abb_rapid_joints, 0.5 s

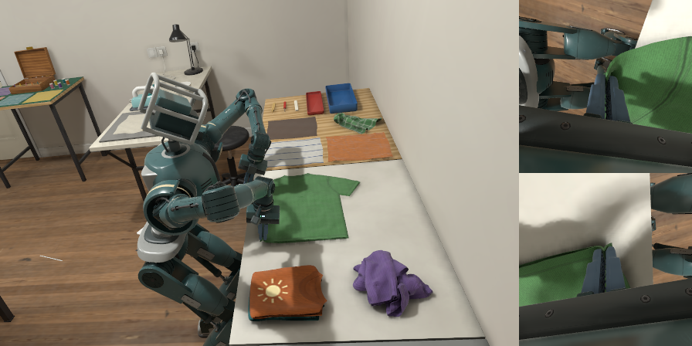R joints 125 37 -126 128 -66 65 -16, 311 -139 32, -14 1 -99, -99 -1 14, 4. L joints 116 54 -115 137 121 -81 -14, 221 182 49, -40 -2 -92, 92 1 -40, 4. Torso joints 252. Base. Camera 519 -1228 950, -14 85 -51, 99 8 -14
T_ROB_R: MoveAbsJ [125.4,36.7,-126.4,127.9,-65.5,65.1,-16.0], vmax, fine, tool0;
T_ROB_R: g_MoveTo 3.9;
T_ROB_L: MoveAbsJ [115.8,53.9,-114.8,137.3,121.5,-81.3,-14.4], vmax, fine, tool0;
T_ROB_L: g_MoveTo 3.8;
Set_torso [252.3];
Set_base [0.0,0.0,0.0];

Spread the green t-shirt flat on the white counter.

T_ROB_R: MoveAbsJ [125.8,37.5,-126.1,131.5,-65.1,64.9,-13.5], vmax, fine, tool0;
T_ROB_R: g_MoveTo 0.0;
T_ROB_L: MoveAbsJ [114.6,54.3,-114.5,138.3,125.1,-82.1,-14.1], vmax, fine, tool0;
T_ROB_L: g_MoveTo 0.0;
Set_base [0.0,-0.1,0.0];
